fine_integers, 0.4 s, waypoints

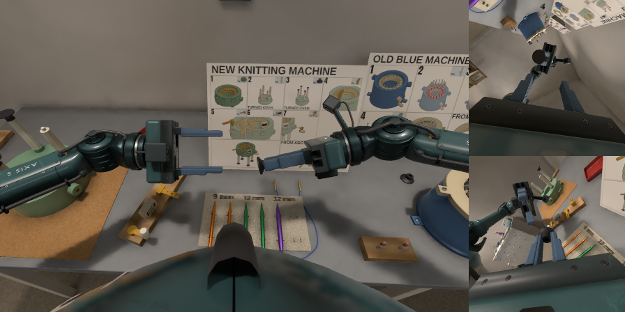R 386 -71 211, -1 95 -32, 74 -21 -64, 17. L 387 33 243, -1 -100 0, 71 -1 70, 55. Base. Head 0 49. Camera 107 0 552, 66 0 -75, 0 -100 0
38578,-7101,21053,-17635,-7934,-5595,1658,38700,3330,24282,14842,6160,-6270,5451,0,0,0,-14,8537

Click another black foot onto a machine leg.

39182,-2496,25074,-14777,-6231,-6197,942,38699,2730,24284,14859,6181,-6262,5451,3,13,0,-13,8531
